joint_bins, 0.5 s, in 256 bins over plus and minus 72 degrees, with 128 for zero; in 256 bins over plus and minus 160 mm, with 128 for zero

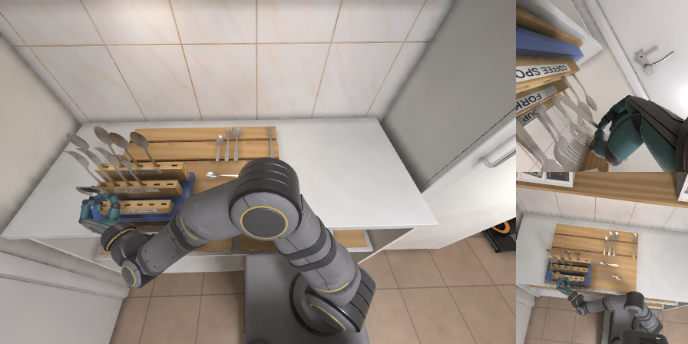R joints -51 33 36 111 29 -71 -134, 276 522 178, 96 20 20, -20 98 -3, 0, tips 15 30 89, 16 45 91, 6 37 56. Torso joints 451. Base. Head -2 53. Camera 13 157 594, 60 -2 -80, -3 -100 0

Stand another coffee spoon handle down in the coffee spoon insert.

128 130 127 128 126 127 129 0 128 128 128 128 128 128 128 128 128 128 128 128 128 128 128
